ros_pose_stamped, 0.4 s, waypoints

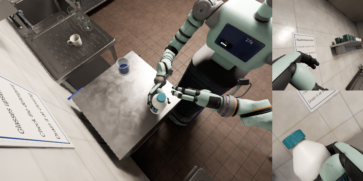R 541 -55 1226, 41 91 -13, 91 -41 0, 65, tips 12 -11 102, 19 68 105, 4 66 106. L 515 -8 1458, 5 -83 -56, -73 35 -59, 66, tips 13 0 105, 18 -79 106, 3 -79 105. Camera 738 35 1891, -23 -31 -92, -73 68 -4
right_pose: {position: {x: 0.5412, y: -0.0554, z: 1.2256}, orientation: {x: -0.630, y: -0.409, z: -0.555, w: 0.358}}
right_gripper: {position: 0.0653}
right_thumb: {thumb_x: 0.0116, thumb_y: -0.0109, thumb_z: 0.1024}
right_index: {index_x: 0.0185, index_y: 0.0676, index_z: 0.1054}
right_middle: {middle_x: 0.0038, middle_y: 0.0664, middle_z: 0.1064}
left_pose: {position: {x: 0.5155, y: -0.0079, z: 1.4579}, orientation: {x: 0.363, y: -0.805, z: 0.439, w: 0.165}}
left_gripper: {position: 0.0665}
left_thumb: {thumb_x: 0.0126, thumb_y: -0.0001, thumb_z: 0.1045}
left_index: {index_x: 0.0177, index_y: -0.0789, index_z: 0.1057}
left_middle: {middle_x: 0.0035, middle_y: -0.0794, middle_z: 0.1052}

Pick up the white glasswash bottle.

right_pose: {position: {x: 0.4642, y: -0.0066, z: 1.2201}, orientation: {x: -0.611, y: -0.436, z: -0.541, w: 0.379}}
right_gripper: {position: 0.0499}
right_thumb: {thumb_x: 0.0115, thumb_y: -0.0010, thumb_z: 0.1044}
right_index: {index_x: 0.0167, index_y: 0.0454, index_z: 0.1001}
right_middle: {middle_x: 0.0038, middle_y: 0.0514, middle_z: 0.1034}
left_pose: {position: {x: 0.4752, y: 0.0070, z: 1.3954}, orientation: {x: 0.383, y: -0.897, z: 0.214, w: 0.049}}
left_gripper: {position: 0.0677}
left_thumb: {thumb_x: 0.0124, thumb_y: 0.0010, thumb_z: 0.1044}
left_index: {index_x: 0.0176, index_y: -0.0791, index_z: 0.1055}
left_middle: {middle_x: 0.0035, middle_y: -0.0789, middle_z: 0.1052}
